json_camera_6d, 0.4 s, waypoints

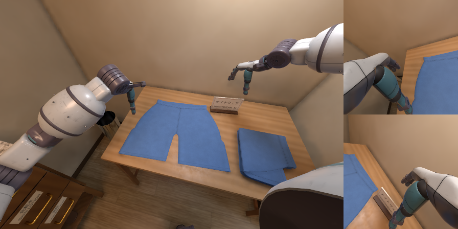R 387 -176 734, 0 65 76, -27 -73 63, 119, tips 21 -14 152, 30 130 154, 6 130 155. L -218 -69 696, 0 65 76, 27 73 -62, 119, tips 21 13 152, 30 -130 154, 6 -130 154. Base. Head -16 50. Camera 712, 0 -65 -76
{"right": {"position": [0.387, -0.176, 0.734], "rotation": [-0.962, 0.208, -0.176, -0.273, -0.731, 0.625], "gripper": 0.119, "thumb": [0.021, -0.014, 0.152], "index": [0.030, 0.130, 0.154], "middle": [0.006, 0.130, 0.155]}, "left": {"position": [-0.218, -0.069, 0.696], "rotation": [0.962, -0.208, 0.177, 0.273, 0.732, -0.624], "gripper": 0.119, "thumb": [0.021, 0.013, 0.152], "index": [0.030, -0.130, 0.154], "middle": [0.006, -0.130, 0.154]}, "base": [0.000, 0.000, 0.000], "head": [-0.277, 0.864]}

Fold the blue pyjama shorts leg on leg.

{"right": {"position": [0.387, -0.176, 0.734], "rotation": [-0.962, 0.207, -0.177, -0.273, -0.732, 0.624], "gripper": 0.119, "thumb": [0.021, -0.014, 0.152], "index": [0.030, 0.130, 0.154], "middle": [0.006, 0.130, 0.155]}, "left": {"position": [-0.219, -0.069, 0.697], "rotation": [0.962, -0.208, 0.178, 0.274, 0.731, -0.625], "gripper": 0.119, "thumb": [0.021, 0.013, 0.152], "index": [0.030, -0.130, 0.154], "middle": [0.006, -0.130, 0.154]}, "base": [-0.008, -0.040, 0.064], "head": [-0.277, 0.864]}
